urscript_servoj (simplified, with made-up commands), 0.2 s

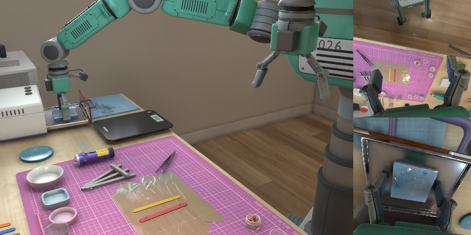R joints 119 50 -26 52 3 -56 -27, 399 -826 24, 0 0 -100, 48 88 0, 94. L joints 116 3 84 93 115 85 -92, 396 -65 244, 0 0 -100, 0 100 0, 116. Torso joints 222. Base. Camera 1070 179 472, -73 -57 -38, -61 79 -1
right: servoj([2.0795, 0.8724, -0.4477, 0.9098, 0.0497, -0.9770, -0.4747])
right: rq_move(49)
left: servoj([2.0189, 0.0455, 1.4735, 1.6188, 2.0135, 1.4794, -1.6092])
left: rq_move(0)
set_torso([0.222])
set_base([0.000, 0.000, 0.0000])

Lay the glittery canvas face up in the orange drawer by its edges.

right: servoj([2.1201, 0.8629, -0.4735, 0.9240, 0.0419, -0.9897, -0.4712])
left: servoj([2.0194, 0.0469, 1.4736, 1.6209, 2.0134, 1.4789, -1.6084])
set_base([0.000, 0.000, -0.0002])
